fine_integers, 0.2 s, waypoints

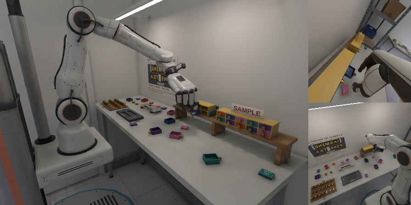R 561 -196 117, 10 -2 -100, -7 -100 1, 27, tips 22 33 176, 22 101 178, 9 61 102, -14 57 89, -31 56 80. Base. Camera -42 -792 405, 53 80 -28, 82 -57 -4
56122,-19629,11651,31199,-1037,1521,2670,2157,3308,17631,2166,10086,17816,919,6128,10195,-1395,5681,8867,-3106,5642,8007,0,0,0

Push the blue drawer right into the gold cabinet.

56237,-17747,11223,31313,-1036,1442,2733,2136,3293,17634,2166,10038,17813,915,6212,10393,-1394,5741,9244,-2999,5643,8201,4,1,-1
